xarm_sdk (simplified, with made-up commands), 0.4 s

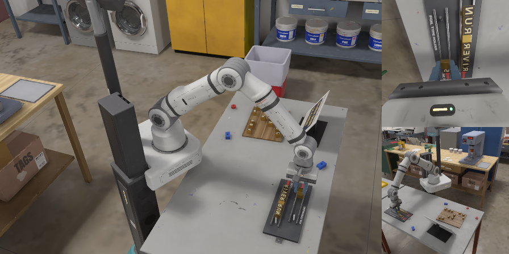R 313 -532 76, 0 0 -100, -48 88 0, 21. Base. Camera -589 -1168 1244, 44 66 -61, 79 -60 -9
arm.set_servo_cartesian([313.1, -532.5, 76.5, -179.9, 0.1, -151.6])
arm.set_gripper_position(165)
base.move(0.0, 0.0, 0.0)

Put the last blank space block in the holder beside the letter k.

arm.set_servo_cartesian([312.6, -533.0, 55.6, -179.8, 0.0, -151.6])
arm.set_gripper_position(88)
